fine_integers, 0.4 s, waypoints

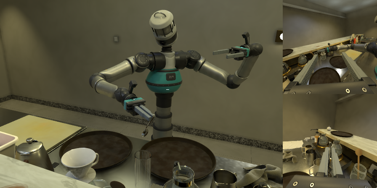R 580 -353 285, 98 17 -10, 17 -98 0, 7. L 393 100 470, 6 -100 -7, -100 -7 5, 80. Camera 1293 -671 629, -89 35 -31, 36 93 1
57970,-35349,28493,-22353,-1989,-20297,728,39282,9999,46970,13324,-11871,11811,8000

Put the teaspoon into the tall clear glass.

59978,-38443,27199,-18950,-1633,-23326,0,39286,9997,46969,13320,-11870,11812,8000
